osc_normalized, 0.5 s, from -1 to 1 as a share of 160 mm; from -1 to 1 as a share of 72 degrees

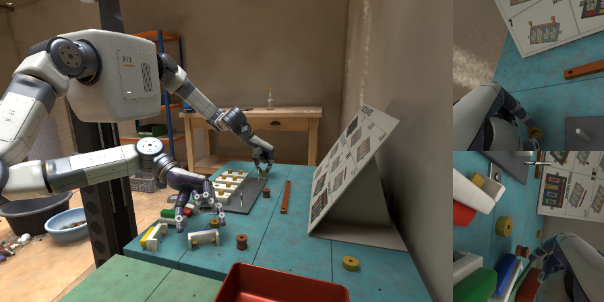R 484 -261 849, 46 -64 -61, 81 58 0, 53, tips 15 0 124, 15 93 126, 6 43 74, -10 41 66, -21 39 60. L 510 185 829, 0 0 -100, -85 -53 0, 4, tips 15 -32 124, 16 -59 126, 6 -44 74, -10 -40 66, -21 -39 59. Base. Camera 734 -684 1138, -38 89 -25, 92 38 -5

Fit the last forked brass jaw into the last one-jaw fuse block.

[0.000, 0.000, 0.000, 0.000, 0.000, 0.000, -0.10, 0.000, 0.000, 0.000, 0.000, 0.000, 0.000, 0.000, 0.000, 0.000, 0.000, 0.000, 0.000, 0.000, 0.000, 0.000, -0.018, -0.038, 0.139, 0.000, 0.000, -0.050, 1.00, 0.003, -0.041, -0.010, 0.006, 0.040, -0.015, 0.001, -0.001, -0.036, 0.001, 0.000, -0.029, 0.006, -0.006, -0.029, 0.000, 0.000, 0.000]
